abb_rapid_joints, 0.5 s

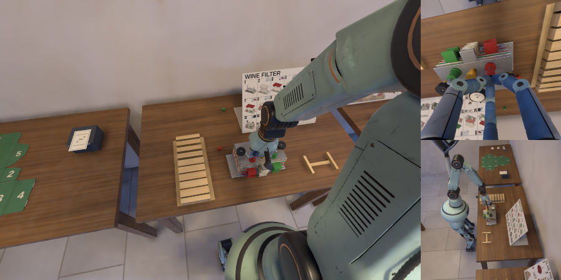R joints 5 9 140 0 20 -55, 331 -30 176, 12 -2 -99, 64 77 6, 3, tips 0 -7 144, 8 4 145, -12 6 146. Torso joints 314. Base. Head -10 56. Camera 39 198 754, 55 -10 -83, -17 -98 0
MoveAbsJ [4.8,8.6,139.9,0.3,19.8,-55.3], vmax, fine, tool0;
g_MoveTo 3.5;
Set_thumb [0.0,-7.3,144.3];
Set_index [7.6,4.4,145.4];
Set_middle [-11.9,5.6,146.1];
Set_torso [313.6];
Set_base [0.0,0.0,0.0];
Set_head [-10.0,56.1];

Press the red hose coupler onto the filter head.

MoveAbsJ [5.1,9.1,142.5,1.2,13.8,-56.4], vmax, fine, tool0;
g_MoveTo 0.9;
Set_thumb [-1.0,-2.3,141.4];
Set_index [-9.8,3.2,137.1];
Set_middle [11.6,-3.5,130.3];
